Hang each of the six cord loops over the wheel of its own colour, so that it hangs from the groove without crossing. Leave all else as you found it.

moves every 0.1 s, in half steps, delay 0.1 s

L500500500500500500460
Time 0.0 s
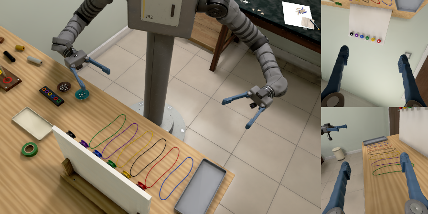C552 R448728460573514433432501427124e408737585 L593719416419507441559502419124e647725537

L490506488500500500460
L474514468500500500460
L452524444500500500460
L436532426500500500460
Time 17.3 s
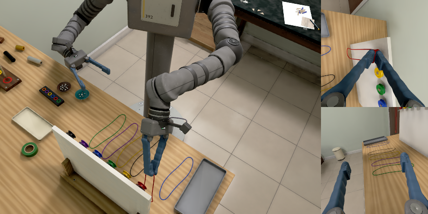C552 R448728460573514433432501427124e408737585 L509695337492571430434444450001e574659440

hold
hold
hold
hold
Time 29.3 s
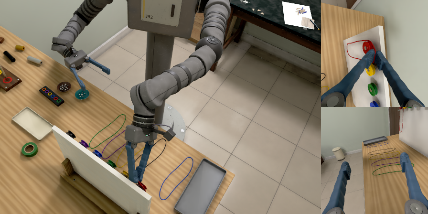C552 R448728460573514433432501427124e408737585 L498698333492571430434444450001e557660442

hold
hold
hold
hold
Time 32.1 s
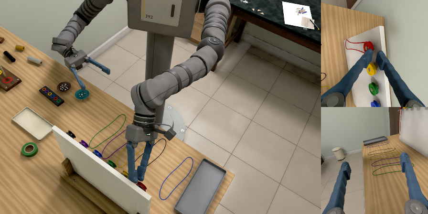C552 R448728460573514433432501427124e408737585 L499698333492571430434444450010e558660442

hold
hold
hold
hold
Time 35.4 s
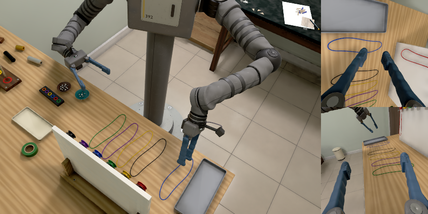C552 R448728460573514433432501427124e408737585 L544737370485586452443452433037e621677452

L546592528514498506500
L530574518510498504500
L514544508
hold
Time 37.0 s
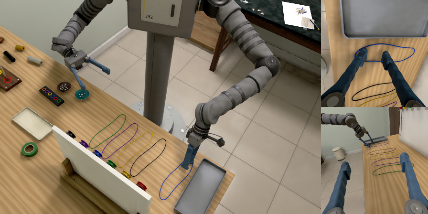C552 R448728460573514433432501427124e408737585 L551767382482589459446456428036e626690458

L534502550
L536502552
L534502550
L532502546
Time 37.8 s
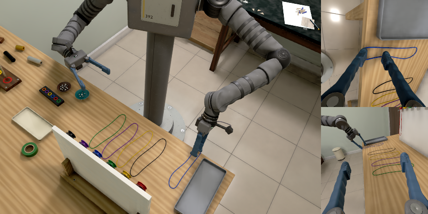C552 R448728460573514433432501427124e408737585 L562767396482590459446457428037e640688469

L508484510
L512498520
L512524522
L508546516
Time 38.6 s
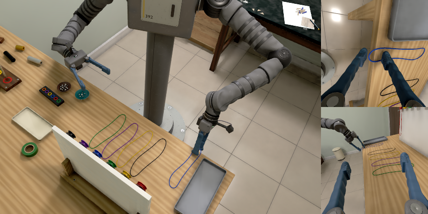C552 R448728460573514433432501427124e408737585 L564771400482590459446457428037e642689472

hold
hold
hold
hold
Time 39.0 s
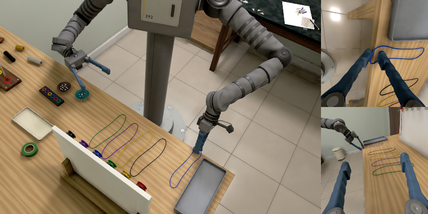C552 R448728460573514433432501427124e408737585 L564771400481589459446456428003e642689472

hold
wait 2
L500494498
L496478494
L492452486
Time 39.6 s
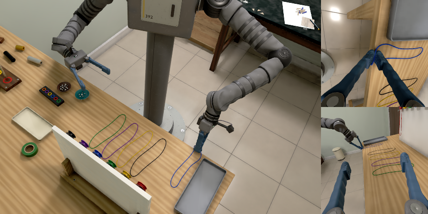C552 R448728460573514433432501427124e408737585 L564770400481589459446456428000e642689472

L486424480
L482404474
L478390470
L474386464500500498500
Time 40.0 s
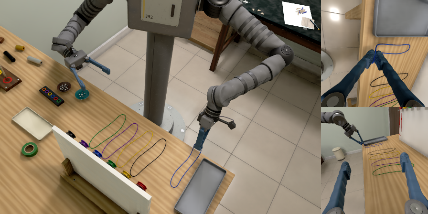C552 R448728460573514433432501427124e408737585 L561757396481589459446456428000e642685470

L472386458498500498500
L470392456496502498500
L470398454
L468410454494500500500
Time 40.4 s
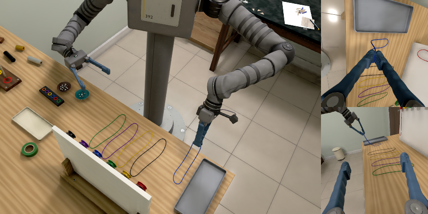C552 R448728460573514433432501427124e408737585 L556737389482589458445455429000e638678464

L468422454494500500500
L470438456494500498500
L468448456494502498500
L468458454492500498500
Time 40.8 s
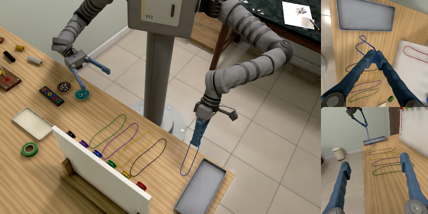C552 R448728460573514433432501427124e408737585 L551723381482588455445453431000e632672459

L468464456492500500500
L462466458492500500500
L452468462494502500500
L438466466494502498500
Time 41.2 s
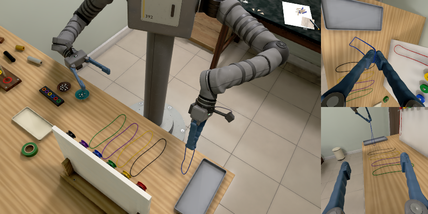C552 R448728460573514433432501427124e408737585 L544717373482586452445451433000e625669454

L426464470492500498500
L412458474492500500500
L402454480492500500500
L388456484
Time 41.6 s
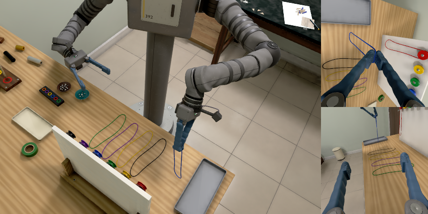C552 R448728460573514433432501427124e408737585 L531710368482584449444449435000e613666448

L378464488494500498500
L372470490494502500500
L370472490492502500500
L370472490492500500500
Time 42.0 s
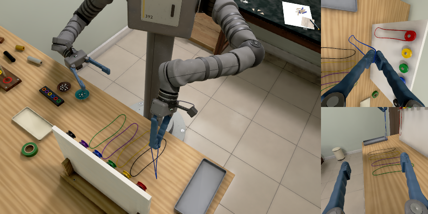C552 R448728460573514433432501427124e408737585 L509703366483582446443447437000e595661442

L370474490492500498500
L380476492492500500500
L394478494492502500500
L412482494492502500500
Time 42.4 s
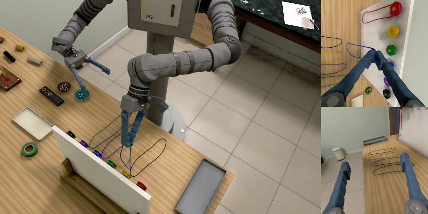C552 R448728460573514433432501427124e408737585 L487699364483580443443445439000e573657440

L426484494492502500500
L444486494492500500500e444502510
L460490496494500500500
L478496498496500500500
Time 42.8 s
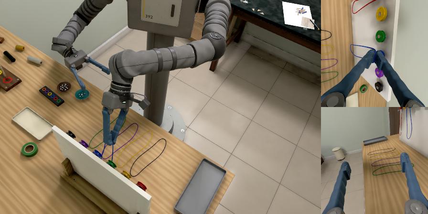C552 R448728460573514433432501427124e408737585 L474696363483578440442443442000e559656442

hold
hold
hold
hold
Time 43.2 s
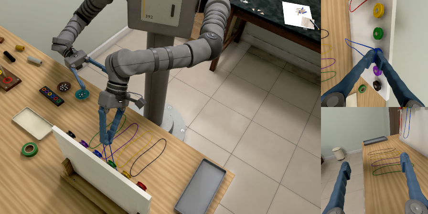C552 R448728460573514433432501427124e408737585 L472696363483577439442442443000e556656443

hold
hold
hold
hold
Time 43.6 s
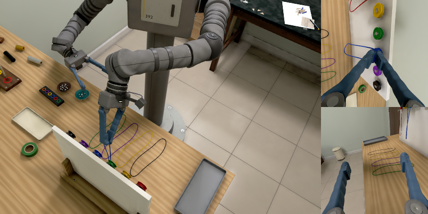C552 R448728460573514433432501427124e408737585 L472696363483577439442442443000e556656443

hold
hold
hold
hold
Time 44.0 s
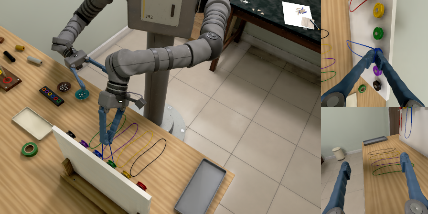C552 R448728460573514433432501427124e408737585 L472696363483577439442442443000e556656443

hold
hold
hold
hold
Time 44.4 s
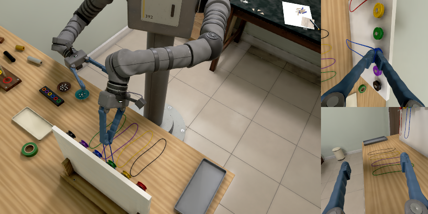C552 R448728460573514433432501427124e408737585 L472696363483577439442442443000e556656443

hold
hold
hold
hold
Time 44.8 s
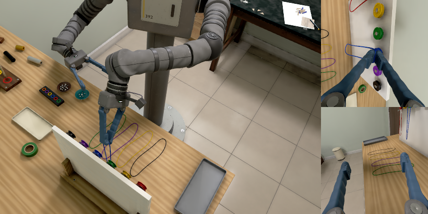C552 R448728460573514433432501427124e408737585 L472696363483577439442442443000e556656443

hold
hold
hold
hold
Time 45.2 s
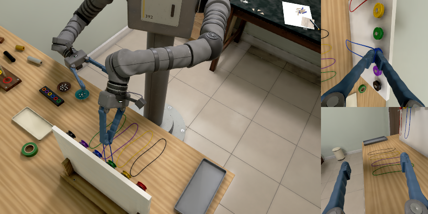C552 R448728460573514433432501427124e408737585 L472696363483577439442442443000e556656443

hold
hold
hold
hold
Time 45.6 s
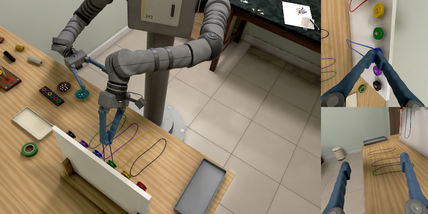C552 R448728460573514433432501427124e408737585 L472696363483577439442442443000e556656443

hold
hold
hold
hold
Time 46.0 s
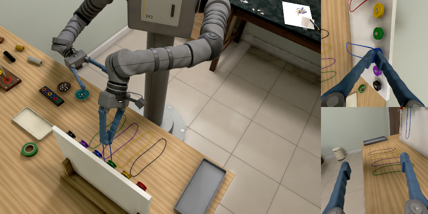C552 R448728460573514433432501427124e408737585 L472696363483577439442442443000e556656443

hold
hold
hold
hold
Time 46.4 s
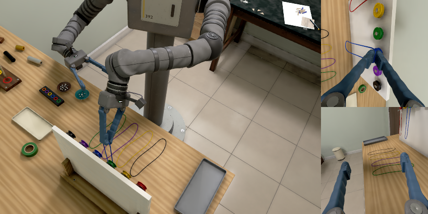C552 R448728460573514433432501427124e408737585 L472696363483577439442442443000e556656443

hold
hold
hold
hold
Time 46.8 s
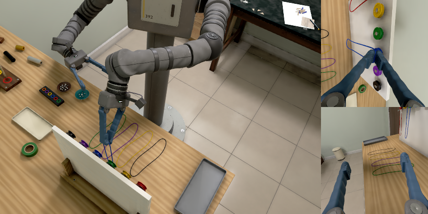C552 R448728460573514433432501427124e408737585 L472696363483577439442442443000e556656443

hold
hold
hold
L494498492
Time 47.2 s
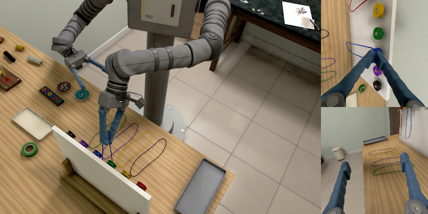C552 R448728460573514433432501427124e408737585 L472696363483577439442442443000e556656443

L488498486
L484500480502500498500
L484500478
L484500476
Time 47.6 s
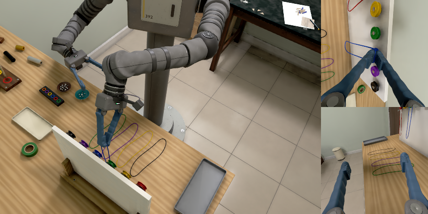C552 R448728460573514433432501427124e408737585 L470696360483578439442443442000e552656444

L484500476500498500500
L484502476
L484502480502500498500
L486504490
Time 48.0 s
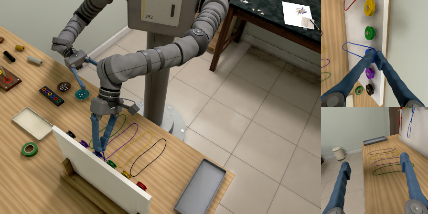C552 R448728460573514433432501427124e408737585 L467696356484578440442443442000e544656446

L488502498
L488504506
L488504508500498500500
L488504508
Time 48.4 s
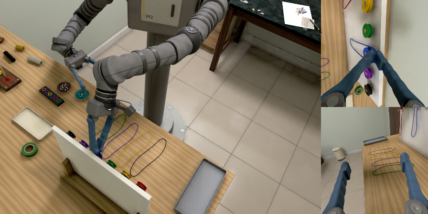C552 R448728460573514433432501427124e408737585 L465696356485579441441444441000e538656449

L488504508
L488502508
L486504508
L486504508
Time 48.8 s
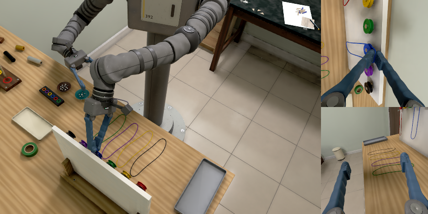C552 R448728460573514433432501427124e408737585 L463697357485579441442444441000e536656450

L488506508
hold
hold
hold
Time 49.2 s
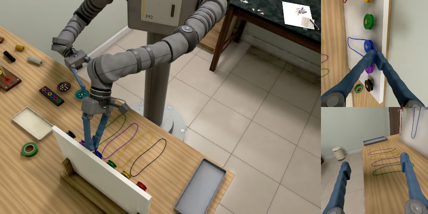C552 R448728460573514433432501427124e408737585 L461698358485579441442444441000e534657450

hold
hold
hold
hold
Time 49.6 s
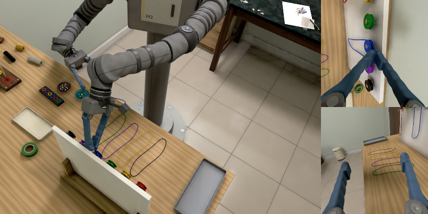C552 R448728460573514433432501427124e408737585 L461698358485579441442444441000e534657450

hold
hold
hold
hold
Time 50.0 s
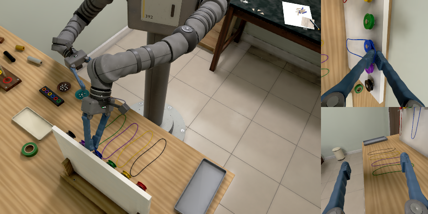C552 R448728460573514433432501427124e408737585 L461698358485579441442444441000e534657450

hold
hold
hold
hold
